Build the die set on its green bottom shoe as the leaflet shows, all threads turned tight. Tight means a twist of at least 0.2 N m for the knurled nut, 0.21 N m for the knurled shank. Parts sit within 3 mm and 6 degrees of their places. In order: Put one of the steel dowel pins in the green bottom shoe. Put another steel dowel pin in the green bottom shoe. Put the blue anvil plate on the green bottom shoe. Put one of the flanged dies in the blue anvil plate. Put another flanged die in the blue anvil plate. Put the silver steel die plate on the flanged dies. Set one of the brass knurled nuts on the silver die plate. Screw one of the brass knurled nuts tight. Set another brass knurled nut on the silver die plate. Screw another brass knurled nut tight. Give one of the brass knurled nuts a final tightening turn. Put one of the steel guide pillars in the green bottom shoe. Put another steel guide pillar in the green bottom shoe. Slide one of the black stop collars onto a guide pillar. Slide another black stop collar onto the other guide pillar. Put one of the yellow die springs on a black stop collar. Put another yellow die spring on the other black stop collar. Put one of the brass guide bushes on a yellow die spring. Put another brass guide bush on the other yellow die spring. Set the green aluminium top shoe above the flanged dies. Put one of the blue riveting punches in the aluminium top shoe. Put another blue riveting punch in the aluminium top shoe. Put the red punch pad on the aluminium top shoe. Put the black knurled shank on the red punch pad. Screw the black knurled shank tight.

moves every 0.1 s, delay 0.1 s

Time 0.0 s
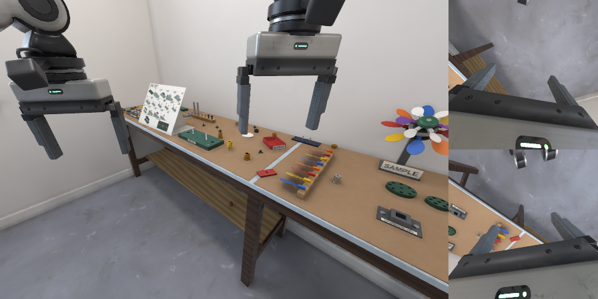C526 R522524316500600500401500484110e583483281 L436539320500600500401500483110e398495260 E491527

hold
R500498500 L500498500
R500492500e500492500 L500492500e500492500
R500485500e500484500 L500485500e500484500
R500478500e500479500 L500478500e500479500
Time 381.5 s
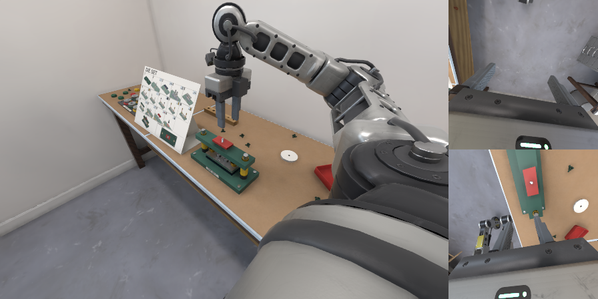C539 R502561351500600500570500571044e567534338 L393535266500600500431500428110e397491195 E454540

B526500500
B531500500
B535500500
B539500499
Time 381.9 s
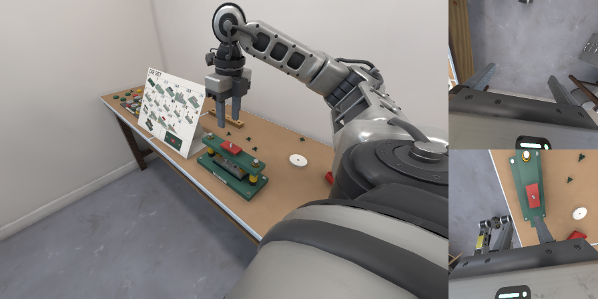C539 R502561351500600500570500571044e567534338 L393535266500600500431500428110e397491195 E454540

B542500499
B546500500
B549500500
B553500500
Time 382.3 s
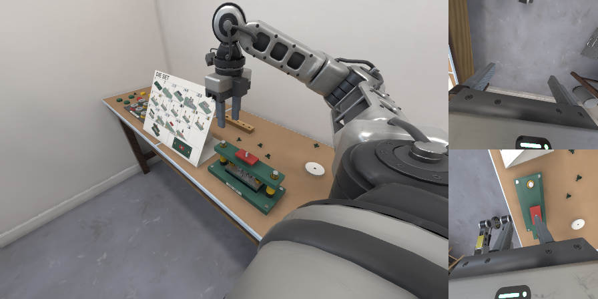C539 R502561351500600500570500571044e567534338 L393535266500600500431500428110e397491195 E454540

B556500500
B559500500
B562500499
B564500499
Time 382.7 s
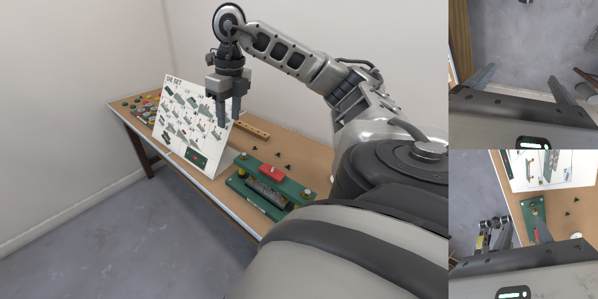C539 R502561351500600500570500571044e567534338 L393535266500600500431500428110e397491195 E454540

B566500500
B569500500
B571500500
B572500499
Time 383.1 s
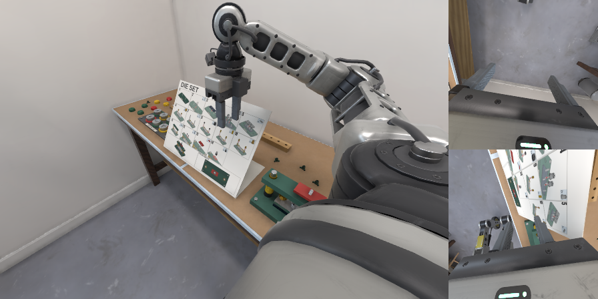C539 R502561351500600500570500571044e567534338 L393535266500600500431500428110e397491195 E454540

B573500499
B574500500
B575500500
B576500500
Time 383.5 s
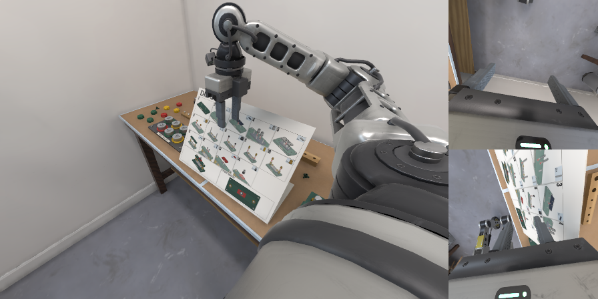C539 R502561351500600500570500571044e567534338 L393535266500600500431500428110e397491195 E454540

B576500499
B576500499
B575500500
B575500500
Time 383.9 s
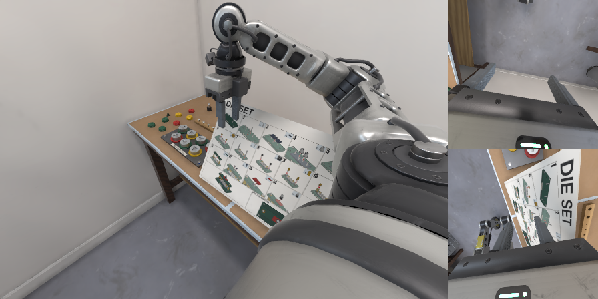C539 R502561351500600500570500571044e564534341 L394535266500600500431500428110e394491198 E454540

B574500500
B573500499
B572500499
B570500500
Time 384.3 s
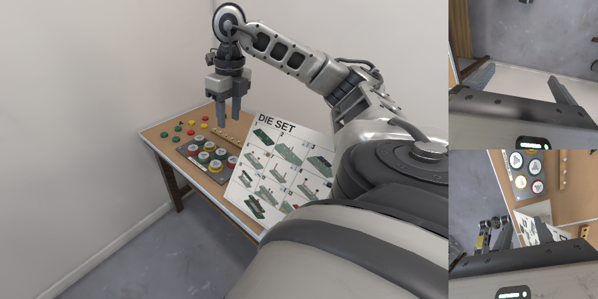C540 R502561351500600500570500571044e567534338 L394535266500600500431500428110e397491195 E454540

B568500500
B566500500
B564500499
B561500499
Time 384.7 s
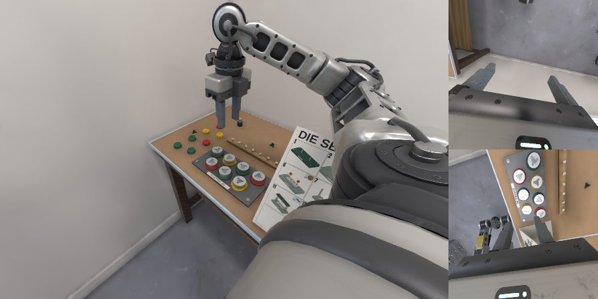C539 R502561351500600500570500571044e567534338 L394535266500600500431500428110e397491195 E454540

B558500500
B556500500
B553500500
B549500500
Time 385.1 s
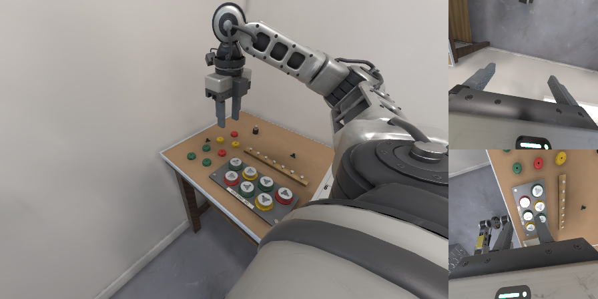C539 R502561351500600500570500571044e567534338 L394535266500600500431500428110e397491195 E454540

B545500500
B541500499
B537500499
B534500500
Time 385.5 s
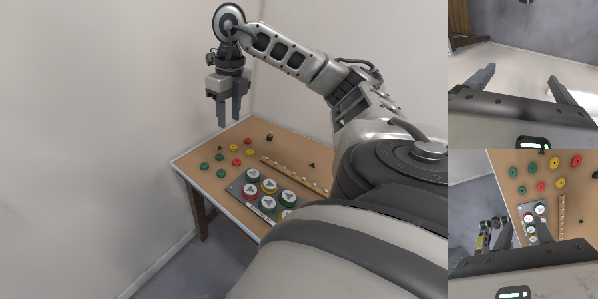C539 R502561351500600500570500571044e567534338 L394535266500600500431500428110e397491195 E454540

B530500500
B525500500
B521500500
B517500500
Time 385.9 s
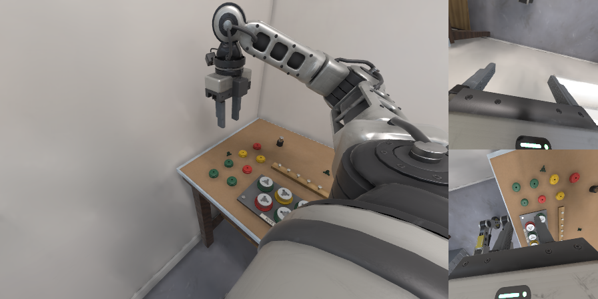C540 R502561351500600500570500571044e567534338 L394535266500600500431500428110e398491195 E454540

B512500500
B507500500
B503500500
hold
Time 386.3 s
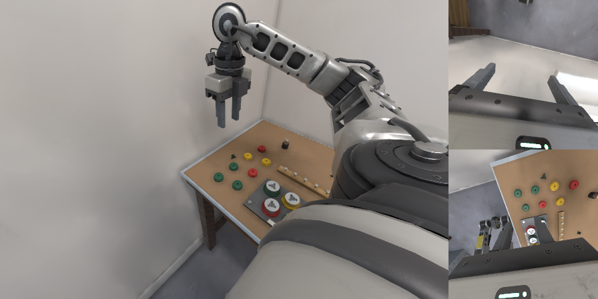C540 R502561351500600500570500571044e567534338 L394535266500600500431500428110e397491195 E454540

hold
R508506506500495500500
R518512513500489500500
R530521521500484500500
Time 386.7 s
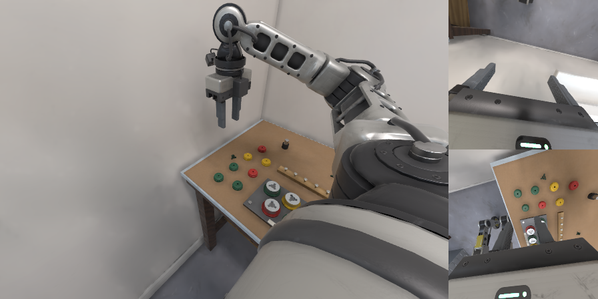C539 R503561352500600500568500573044e568534338 L394535266500600500431500428110e398491195 E454540

R538528528500481500500
R544532532500481500500
R547532534500481500500
R547533534500480500500
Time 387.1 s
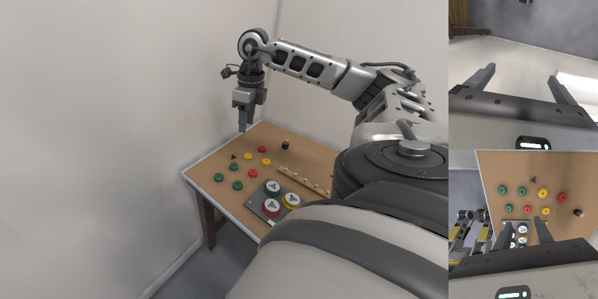C539 R518573363500600500547500588044e581533330 L394535266500600500431500428110e397491195 E454540

R547533534500480500500
R547533534501480500500
R546533534501480500500
R546533534500480500500
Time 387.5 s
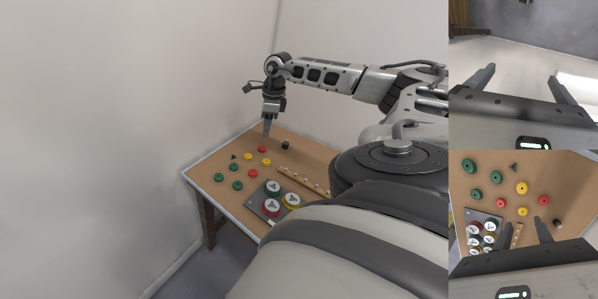C539 R542589379500600500516500599044e588530324 L394535266500600500431500428110e397491195 E454540

R546533534500480500500
R544532532501480500500
R539530530501481500500
R529523523500484500500
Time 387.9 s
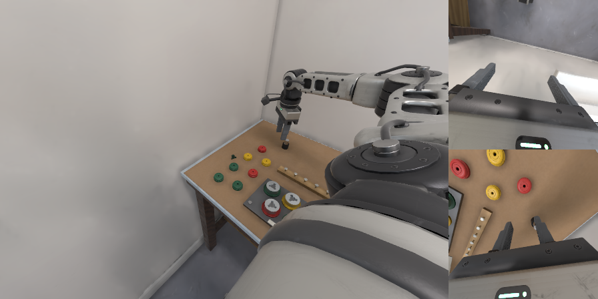C539 R559601392500600500491500600044e586532326 L394535266500600500431500428110e397491195 E454540

R518515515500487500500
R508507507500492500500
R502502502
hold
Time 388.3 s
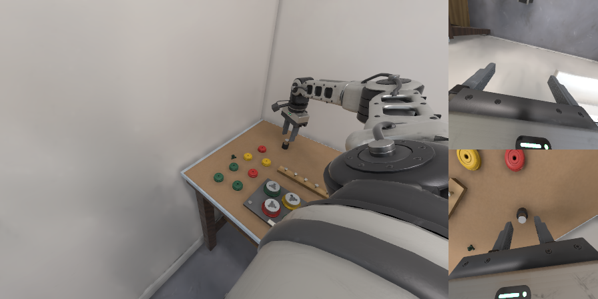C539 R569608399500600500472500596044e581537330 L394535266500600500431500428110e397491195 E454540

hold
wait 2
R498500501
hold
hold
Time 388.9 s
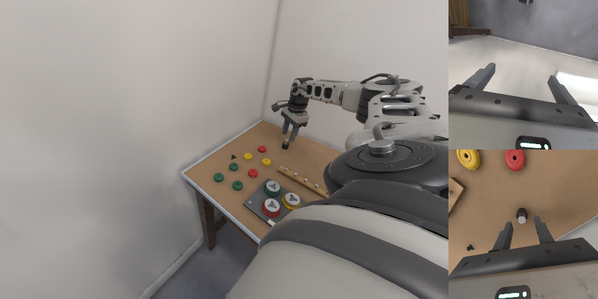C539 R569608399500600500472500596044e581537330 L394535266500600500431500428110e397491195 E454540

hold
R501508498
R501517497
R500526498
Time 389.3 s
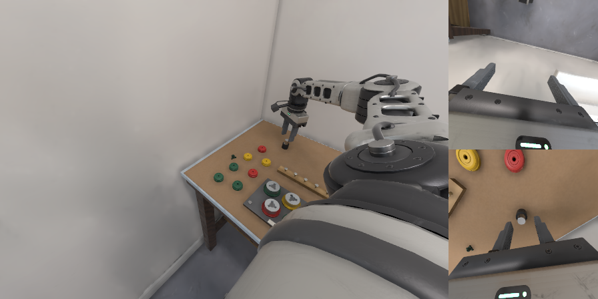C539 R568609399500600500472500596044e581537330 L394535266500600500431500428110e397491195 E454540

R500528499
R499521500
R500510500
hold
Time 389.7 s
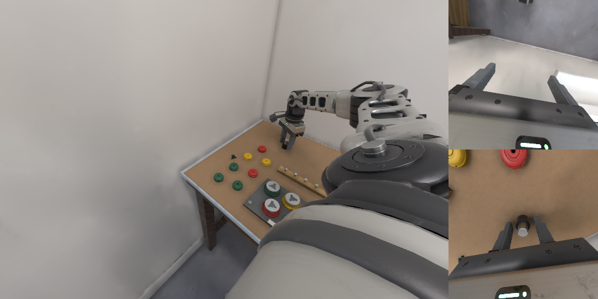C539 R568620399500600500472500596044e578541331 L394535266500600500431500428110e397491195 E454540

hold
R500500500500500500460
R500500500500500500460
R500500500500500500460
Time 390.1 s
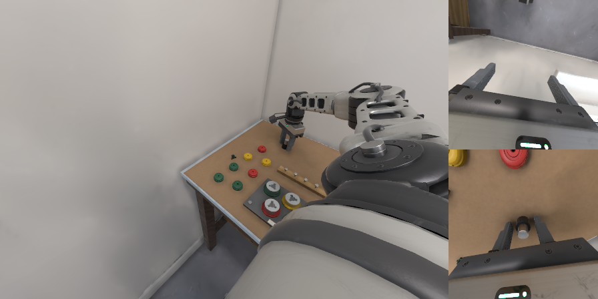C539 R568621398500600500472500596027e578541331 L394535266500600500431500428110e397491195 E454540

hold
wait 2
R499490499
R496479497
R490469490
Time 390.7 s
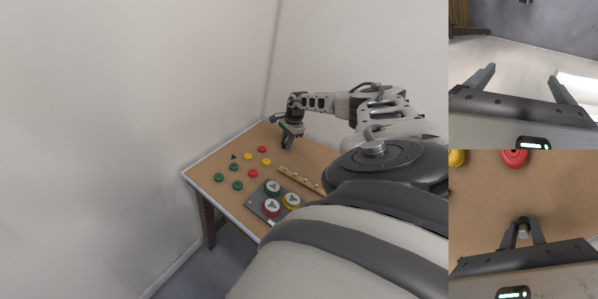C540 R568619398500600500472500596027e579540331 L394535266500600500431500428110e397491195 E454540

R484464483
R481461479
R479461477
R478461477
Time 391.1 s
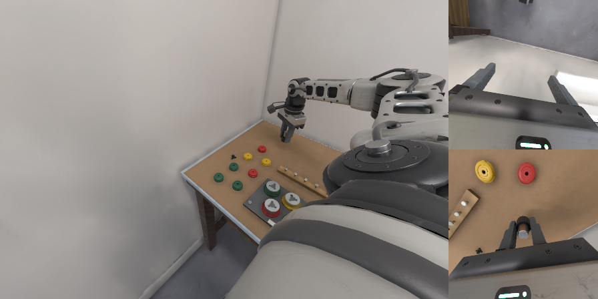C539 R562605392500600500472500596027e586532326 L394535266500600500431500428110e397491195 E454540

R478462477e512493489
R479463477
R480465479500500500500
R484472483
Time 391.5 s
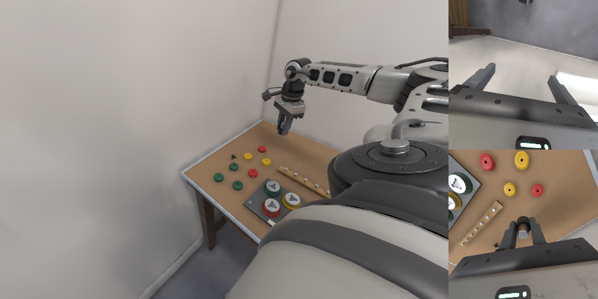C539 R552586381500600501472500596027e592528320 L394535266500600500431500428110e397491195 E454540

R489480489
R494490494
hold
hold
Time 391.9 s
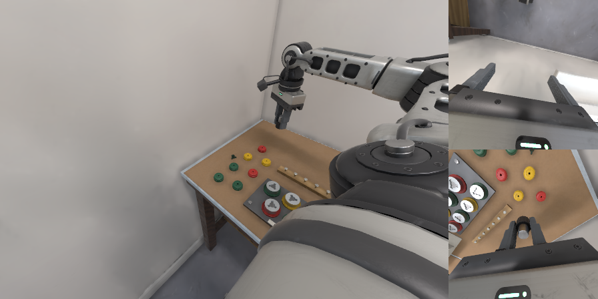C539 R548579377500600500472500596027e592527319 L394535266500600500431500428110e397491195 E454540

hold
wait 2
B498500500
B493500500
B488500500
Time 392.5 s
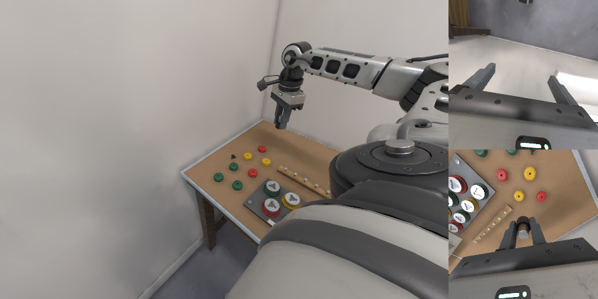C540 R548579377500600500472500596027e592527320 L394535266500600500431500428110e397491195 E454540

B483500500
B478500500
B473500501
B468500501
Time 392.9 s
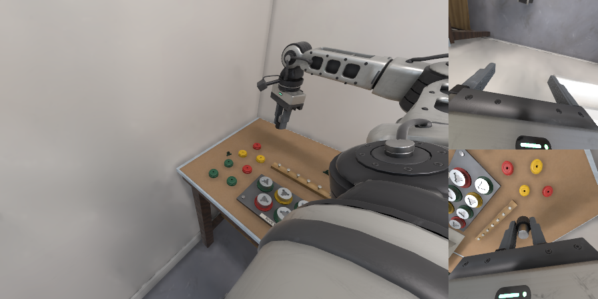C540 R548579377500600500472500596027e592527319 L394535266500600500431500428110e398491195 E454540

B464500500
B460500500
B456500500
B452500501
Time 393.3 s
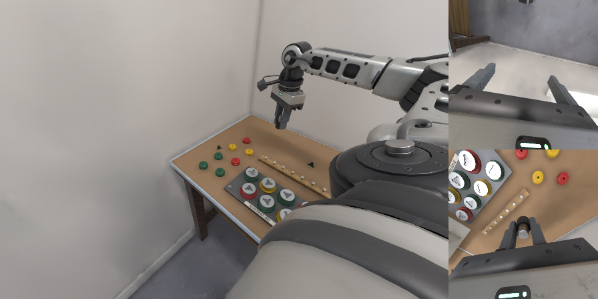C540 R548579377500600500472500596027e590527321 L394535266500600500431500428110e396491196 E454540

B448500501
B444500501
B441500500
B438500500
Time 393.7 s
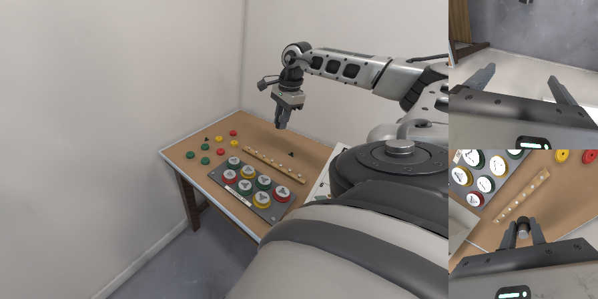C540 R548579377500600500472500596027e590527322 L394535266500600500431500428110e395491197 E454540

B436500501
B433500501
B431500501
B429500501
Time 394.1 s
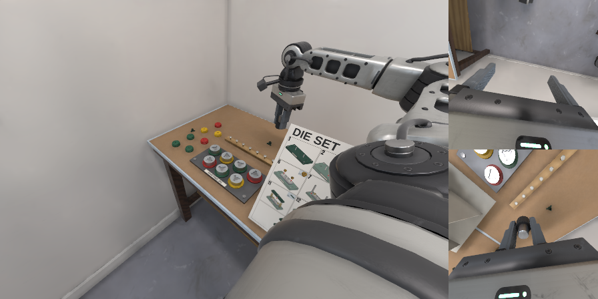C540 R548579377500600500472500596027e592527319 L394535266500600500431500428110e397491195 E454540

B428500501
B426500501
B425500501
B425500500
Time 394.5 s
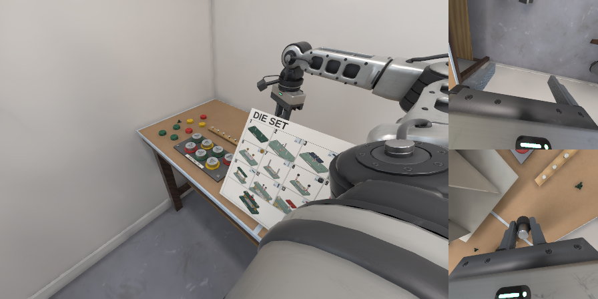C540 R548579377500600500472500596027e589527322 L394535266500600500431500428110e394491198 E454540

B425500500
B425500501
B425500501
B426500501
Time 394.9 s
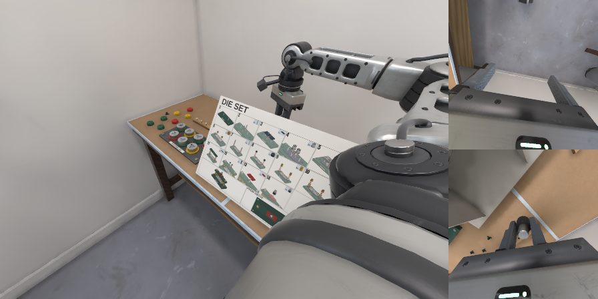C539 R548579377500600500472500596027e589527322 L394535266500600500431500428110e394491198 E454540

B427500501
B428500501
B430500501
B432500501
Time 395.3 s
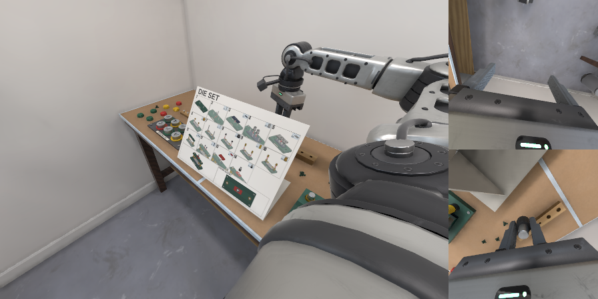C539 R548579377500600500472500596027e592527320 L393535266500600500431500428110e397491195 E454540

B435500500
B438500500
B441500501
B443499501
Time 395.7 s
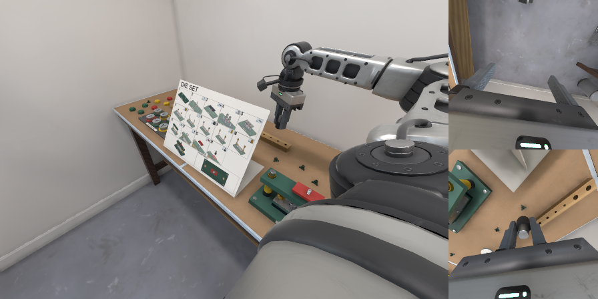C539 R548579377500600500472500596027e592527320 L393535266500600500431500428110e397491195 E454540

B447500501
B451500500
B455500500
B458500500
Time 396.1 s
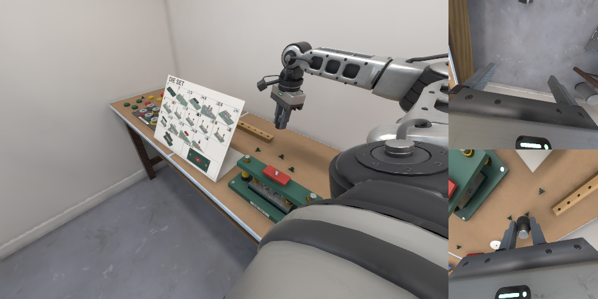C539 R548579377500600500472500596027e590527321 L394535266500600500431500428110e396491197 E454540

B463500501
B467500501
B472500500
B477500500
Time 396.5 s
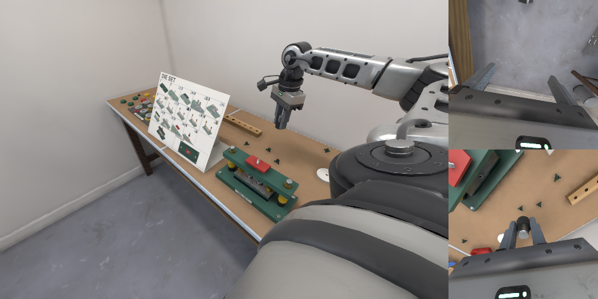C539 R548579377500600500472500596027e591527321 L394535266500600500431500428110e396491196 E454540

B482500500
B486500500
B491500500
hold
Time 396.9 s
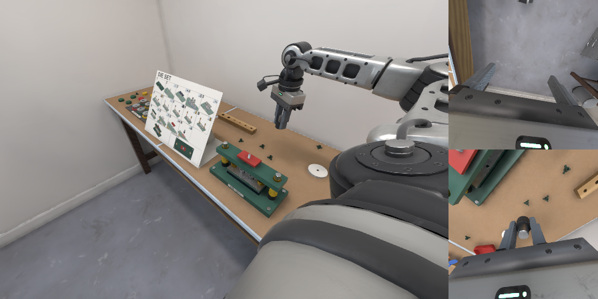C539 R548579377500600500472500596027e592527320 L393535266500600500431500428110e397491195 E454540

hold
hold
hold
hold
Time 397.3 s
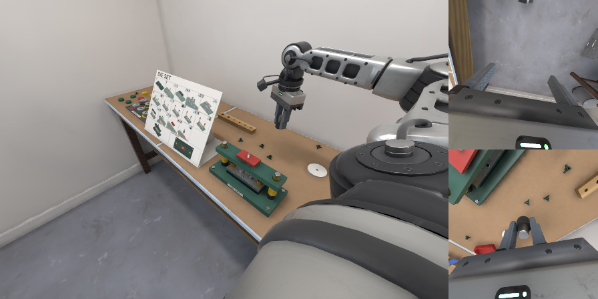C540 R548579377500600500472500596027e592527319 L394535266500600500431500428110e397491195 E454540

R498500498500494500500
R496500496500486500500
R492500491500477500500
R487501487500471500500
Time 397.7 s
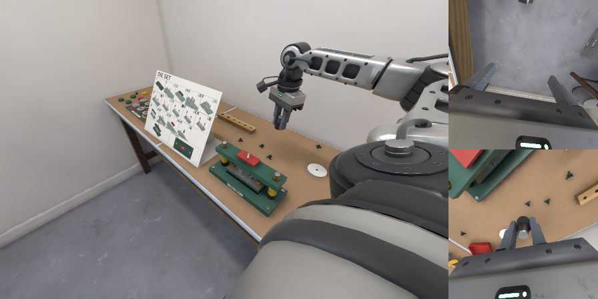C539 R547579376500600500459500591027e592527319 L394535266500600500431500428110e397491195 E454540

R483501484500467500500
R481501482500464500500
R480501481500463500500
R480501481500464500500
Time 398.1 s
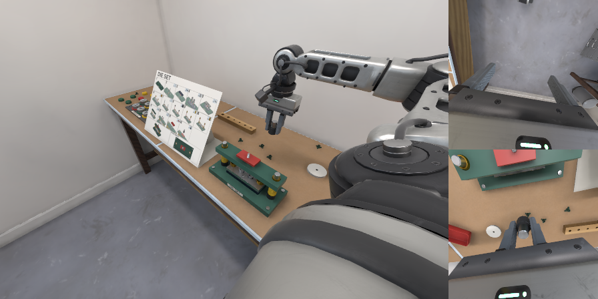C539 R539580368500600501420500559027e592527319 L394535266500600500431500428110e397491195 E454540

R480502480499464500500
R480502480499464500500
R480502480500463500500
R480502480500463500500
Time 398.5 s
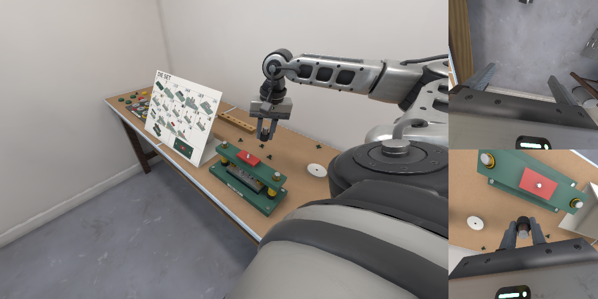C539 R531581360500600500400500509027e591527320 L394535266500600500431500428110e397491195 E454540

R480501481499464500500
R481501482499464500500
R483501483500466500500
R486501486500469500500
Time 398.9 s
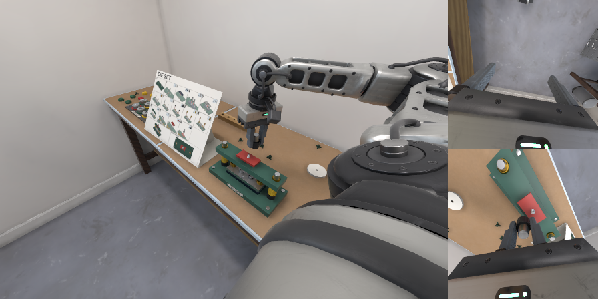C539 R521582351500600500413500451027e588529324 L394535266500600500431500428110e397491195 E454540

R490501491500476500500
R494500495500484501500
R498500498500492501500
hold
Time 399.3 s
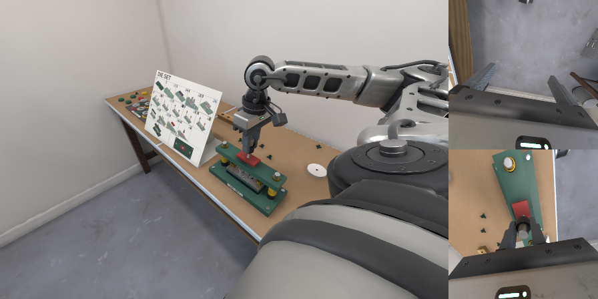C539 R518582348499600500428500430027e587530325 L394535266500600500431500428110e397491195 E454540

hold
hold
R501503499500495499500
R501506498500490499500
R501507499500492500500
